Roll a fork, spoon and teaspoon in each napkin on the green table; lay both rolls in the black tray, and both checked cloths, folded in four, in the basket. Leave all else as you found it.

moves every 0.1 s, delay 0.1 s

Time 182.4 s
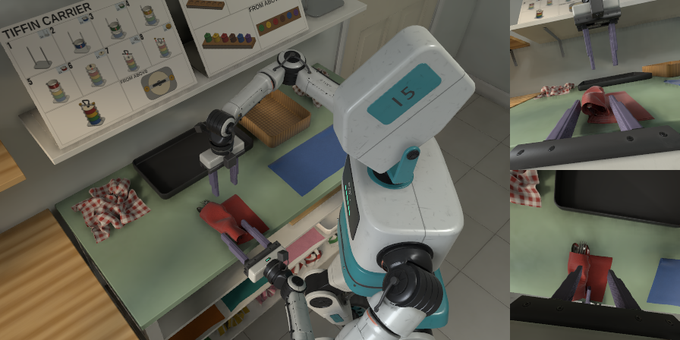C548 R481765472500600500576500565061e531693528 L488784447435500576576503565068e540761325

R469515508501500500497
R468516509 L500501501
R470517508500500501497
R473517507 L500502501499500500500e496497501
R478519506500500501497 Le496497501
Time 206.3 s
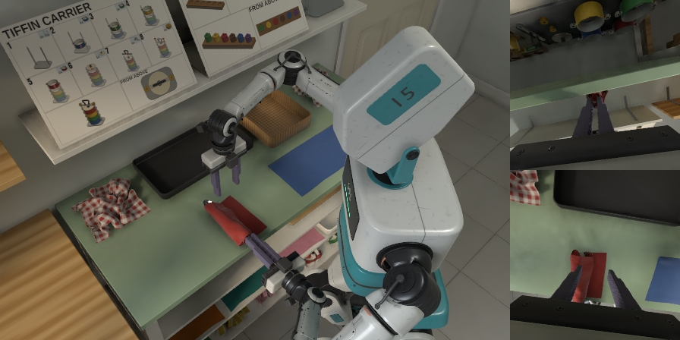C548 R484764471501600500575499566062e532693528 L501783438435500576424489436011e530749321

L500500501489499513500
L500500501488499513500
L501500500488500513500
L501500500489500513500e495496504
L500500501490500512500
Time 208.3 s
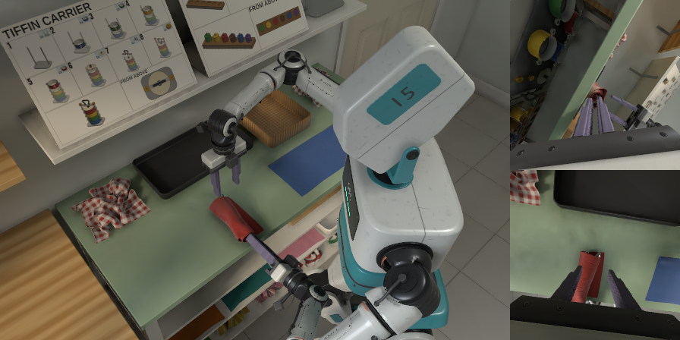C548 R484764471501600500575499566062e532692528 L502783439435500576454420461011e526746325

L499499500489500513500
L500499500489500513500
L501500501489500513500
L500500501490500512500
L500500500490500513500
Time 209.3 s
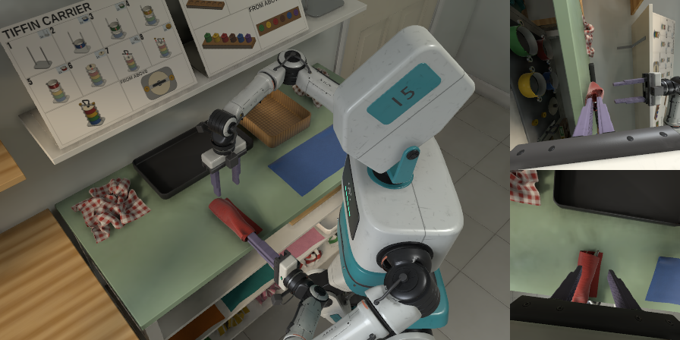C548 R484764471501600500575499566062e532692528 L502783439435500576500400500011e524745327

L501499501489500513500
L501500500489500513500e495496505
L500500500490500512500
L500500500490500512500
L501500501490500513500e487488517
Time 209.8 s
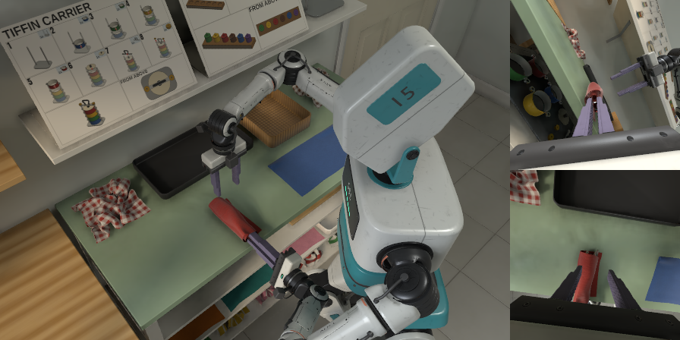C548 R484764471501600500575499566062e532692528 L502783439435500576524405521011e522743329

L501500501490500512500e475474536
L500500501492500509500e476473538
L499500500494499506500e485481528
hold
L500499500500500501500
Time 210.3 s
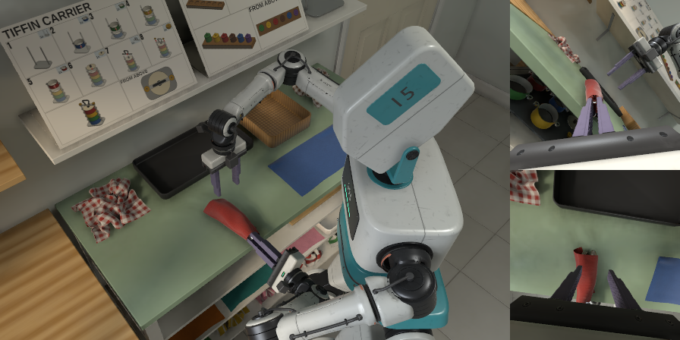C548 R484764471501600500575499566062e532693528 L503783439435500576540415535010e513733343

hold
L500501500500500500500
hold
hold
L499499499
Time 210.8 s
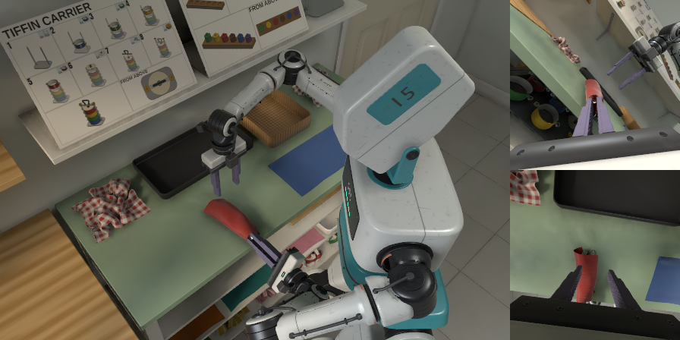C548 R484764471501600500575499566062e532692528 L503783439435500576540415535010e512733344

L497500498
L495500498
L494500498
L494500497
L494501497
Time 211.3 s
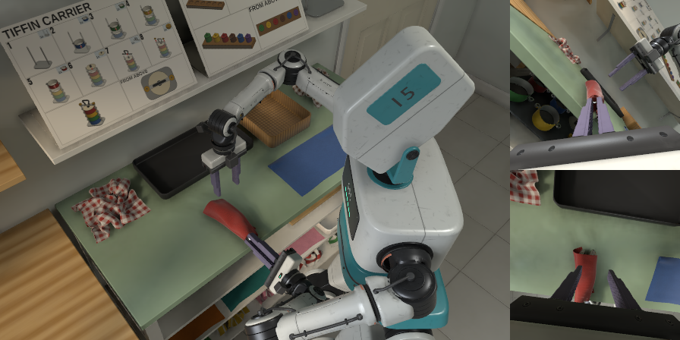C548 R484764471501600500575499566062e532693528 L500783438435500576540415535010e512732343

L494501497
L494500497
L494500497e502501491
L494500498e504504489
L496500498e504504490
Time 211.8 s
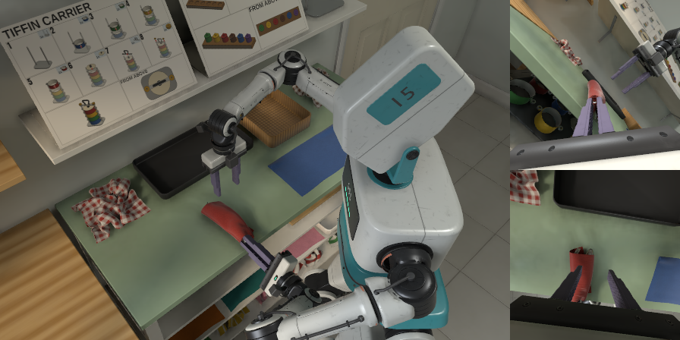C548 R484764471501600500575499566062e532693528 L497784437435500576540415535010e512731340

L497500498e503503492
L498501499e502503495
hold
hold
hold
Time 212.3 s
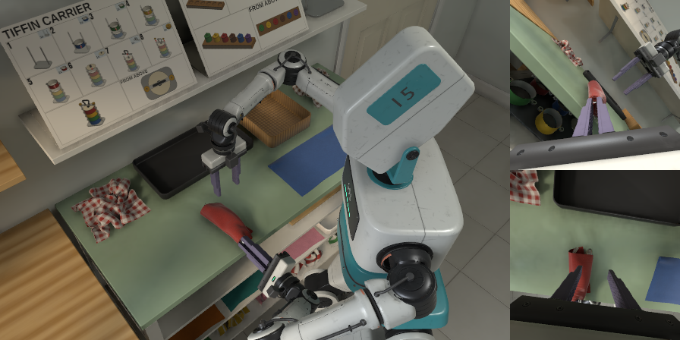C548 R484764471501600500575499566062e532693528 L496784436435500576540415535010e514732337

L500499500500501500500
L501499501500503500500e502499493
L501500501499504499500e503498489
L501500501498505499500
L502500501498506499500e501493489
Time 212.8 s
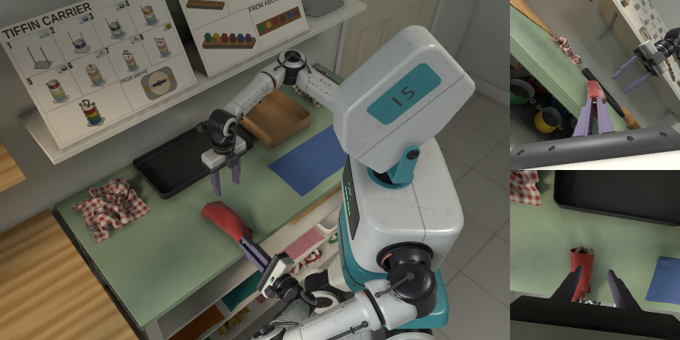C548 R484764471500600500575499566062e532692528 L496784436438502579541415534010e514732334

L502501502498507499500
L502501501499505499500e502497490
L501500501499504499500
Le502500494
hold
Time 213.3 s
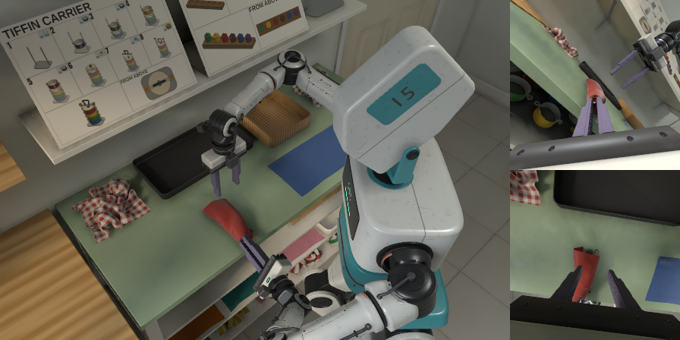C548 R484764471501600500575499566062e532692528 L497784437446505584542415532010e515729329

hold
hold
hold
L500498500500500500510
L500497500e503502494
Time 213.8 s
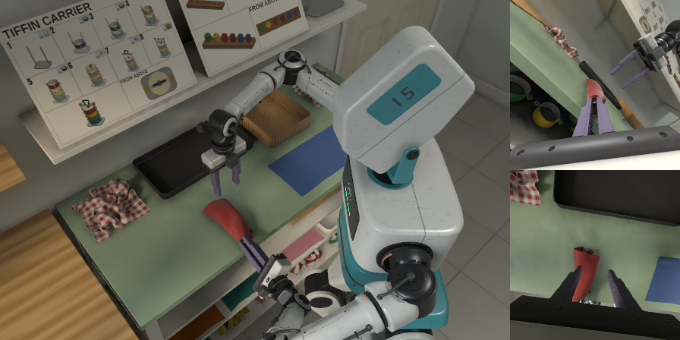C548 R484764471501600500575499566062e532692528 L497784437446505584542415532010e515729328

hold
hold
hold
hold
hold
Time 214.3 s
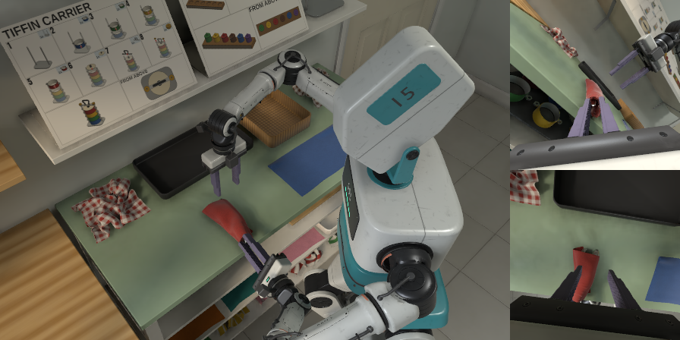C548 R484764471501600500575499566062e532693528 L497783437446505584542415533021e516729327

hold
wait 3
L501500498501500499500e503502495
L503499496502500498500e506505491
L505499493503500496500e508505487
L506499491504500495500e510506485
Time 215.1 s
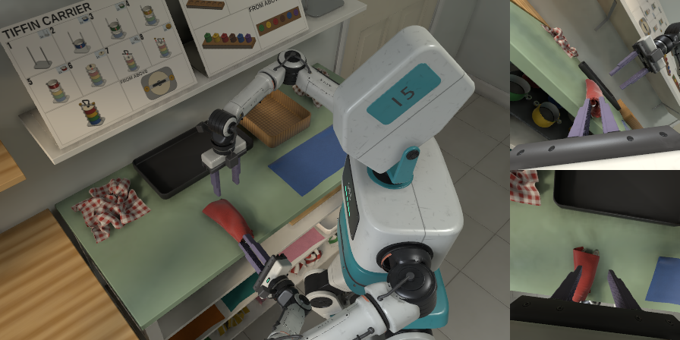C548 R484764471500600500575499566062e532692528 L497783436446505584541414531021e517730325

L506499490505500495500e510506485
L507500490505500495500e510506486
L506499491505500495500e511506486
L506499491505500495500e511505487
L505500492503500496500e509504489
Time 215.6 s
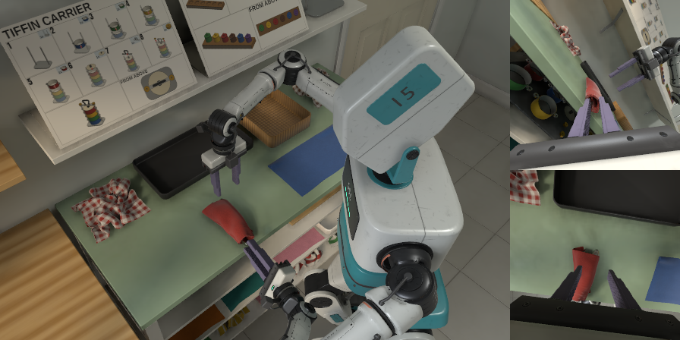C548 R484764471501600500575499566062e532692528 L501782431446503584532408524020e523733317

L503500495502500497500e508504491
hold
hold
hold
R501500501500498500500 L500500499
